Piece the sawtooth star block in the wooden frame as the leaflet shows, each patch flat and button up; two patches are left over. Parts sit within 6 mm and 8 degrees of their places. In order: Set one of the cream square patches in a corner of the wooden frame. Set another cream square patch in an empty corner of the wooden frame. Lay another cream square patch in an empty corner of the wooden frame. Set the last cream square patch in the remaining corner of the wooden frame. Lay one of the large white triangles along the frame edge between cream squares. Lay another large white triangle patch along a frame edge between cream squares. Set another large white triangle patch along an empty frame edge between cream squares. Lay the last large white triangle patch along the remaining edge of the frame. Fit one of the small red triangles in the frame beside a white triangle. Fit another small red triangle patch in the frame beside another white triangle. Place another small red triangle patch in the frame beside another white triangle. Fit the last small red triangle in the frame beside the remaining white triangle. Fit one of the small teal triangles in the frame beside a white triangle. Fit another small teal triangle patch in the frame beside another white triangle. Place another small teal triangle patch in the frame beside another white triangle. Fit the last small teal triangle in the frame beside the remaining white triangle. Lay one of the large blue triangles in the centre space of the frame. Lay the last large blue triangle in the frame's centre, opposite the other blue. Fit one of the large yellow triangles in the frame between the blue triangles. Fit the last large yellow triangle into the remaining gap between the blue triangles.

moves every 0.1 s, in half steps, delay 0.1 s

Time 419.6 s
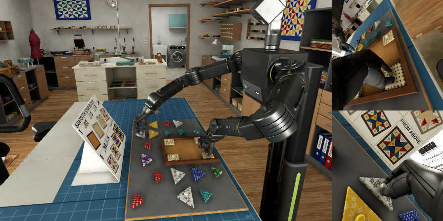C519 R460639557500600500404500472004t513526605i513548606m506538554r492534549l482533544e541572604 L546640493499600501540502408004t513472604i514449606m505463555r492465548l482465543e579566408

R543452487500470500500r500501499l500501500 L503490501t500502500i500498500
R569468476500454500500 L503478501t500503500i500497500
R586478466500438500500 L499468489500498500500t500508500i499491500m500501502r500500502l501501502
R600488462500430500500 L491462473t500511500i499489500m500500504r500502503l500501502
R605492459498426501500e521482541 L476466440m500500505r500501505l501502503
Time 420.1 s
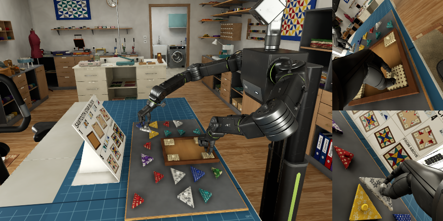C519 R471630553500600500415500448004t513526605i513548606m506538554r491535549l482534544e545567614 L546636493499600501541502409013t512479605i513443606m505464555r492465549l482466544e580563406

R607496458497424499500 L459472404m500500505l500501504
R607498458499424498500 L445482373499498498500m500500504r500500503
R607500458499424498500 L438488354l500500503
R606502456500424500500 L434492347500496500500r500500502
R605504459500424500500 L433496345500496500500m500500501
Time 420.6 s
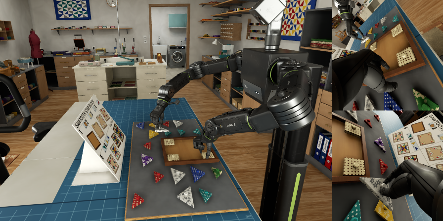C519 R489629546500600500447500415004t513526605i513548606m506538554r491535549l482534544e548565619 L538631474500600501541501409023t512486604i513436606m505464562r492466554l482467549e587554401

R607506458500424500500 L433504345
R607508458499424498500 L433514345500498500500
R605512459499424498500 L435524349498498501500
R601516461499426498500e491510482 L437528352498498501500e482516509
R586520466499438498500 L447528376498498501500
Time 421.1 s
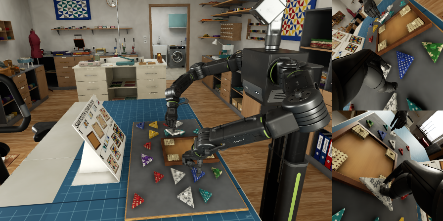C519 R510630537499600500496500400004t513526605i513548606m506538554r491535549l482534544e549568620 L525633443500600501543501410024t512486604i513436606m505464562r492466555l482467550e594555398

R566524475499452498500 L461528408
R542522485499470498500 L476524445
L489516474
R511508499
hold
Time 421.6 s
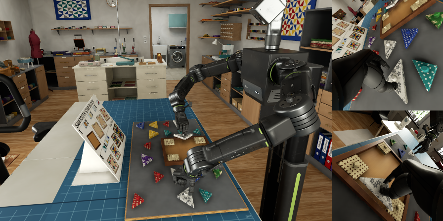C519 R522633532500600500526500404004t513526605i513548606m506538554r491535549l482534544e548570617 L517637425500600501544501410024t512486604i513436606m505464562r492466555l482467550e589559400

hold
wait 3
R501500502
R500500504 L500500504
hold
hold
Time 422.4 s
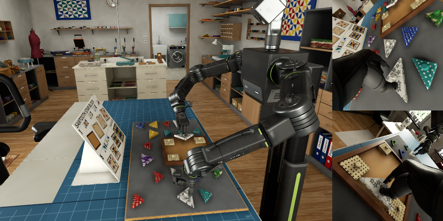C519 R522634533500600500527500404004t513526605i513548606m506538554r491535549l482534544e548570617 L517638425500600500544500410024t512486604i513436606m505464562r492466555l482467550e589559400

hold
Lt500499500i500502500
R501504502 L503504501t500495500i500506500
R501508502 L503508501
R502512499 L502512499t500495500i500506500
R502516499 L502514499500498500500t500496500i500506500
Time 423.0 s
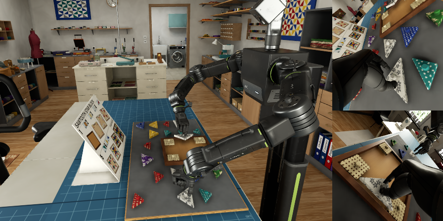C519 R522634533500600500527500404004t513526605i513548606m506538554r491535549l482534544e548571616 L517638425500600500544500410016t512482604i513441606m505464562r492466555l482467550e589559401

R502518499 L502514499t500496500i500506500
R501518502 L503516501t500496500i500507500
R501516502 Lt500496500i500507500
R501516502 L503508501t500496500i501507500
R501516502 Lt500495500i501507500
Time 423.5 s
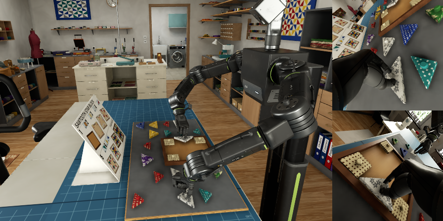C519 R522638532500600500527500404004t513526605i513548606m506538554r491535549l482534544e548572616 L517641425500600500545500411006t513476605i513451606m505464562r492466555l482467550e588561401

R502516504 Lt500495500i501506499
R502514504 Lt500497499
Lt501493498i502510496m500500498r500500499l500500499
Lt501492497m500500497r500500497l501500498
Lt501491498i502511497
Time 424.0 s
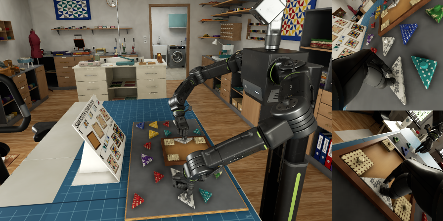C519 R522640533500600500527500404004t513526605i513548606m506538554r491535549l482534544e548573615 L517641425500600500545500411004t513475605i514453606m505464562r492466555l482467549e588561401

Li501510497m500500497l501500498
Lm500500497r500500498l500500498
Lr500500498
Rt500504499i500496499 L501488502
R501500502t500499500i500499500 L501462502m500500497r500500498l500499498
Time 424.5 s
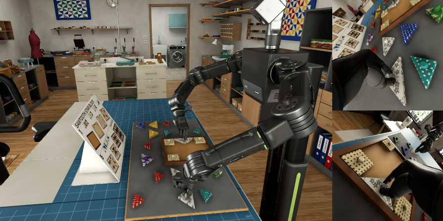C519 R522640533500600500527500404004t513526605i513548606m506538554r491535549l482534544e548573615 L517641425500600500545500411004t513476605i514454606m505463557r492466551l482467546e588561401

R501498502i500501500 L505442509
Rt500498500i500502500 L510440524
R504490503t500498500i500502500 L519450549
R504480503t500497500i499503500 L527466583500498500500m500499499r499499499l500499499
R501470511t500493500i499510500m500500502r500500502l500499502 L536478608500496500500
